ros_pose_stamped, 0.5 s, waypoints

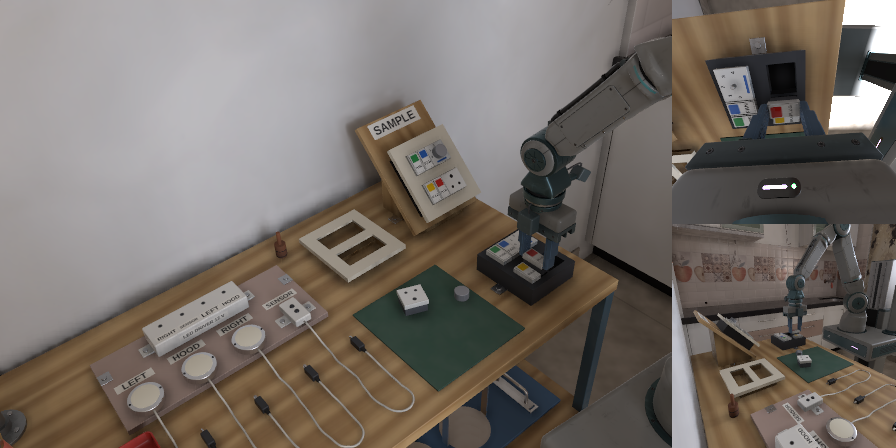R 432 -23 74, -1 0 -100, -99 -10 1, 44. Base. Camera -208 698 886, 71 -35 -61, -51 -86 -9
pose: {position: {x: 0.4316, y: -0.0226, z: 0.0744}, orientation: {x: 0.742, y: -0.671, z: -0.002, w: 0.003}}
gripper: {position: 0.0437}
base: {forward: 0.0000, left: 0.0000, turn_left: 0.000}

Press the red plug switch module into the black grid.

pose: {position: {x: 0.4307, y: -0.0225, z: 0.0643}, orientation: {x: 0.741, y: -0.671, z: -0.001, w: 0.003}}
gripper: {position: 0.0327}
base: {forward: 0.0001, left: 0.0000, turn_left: 0.000}
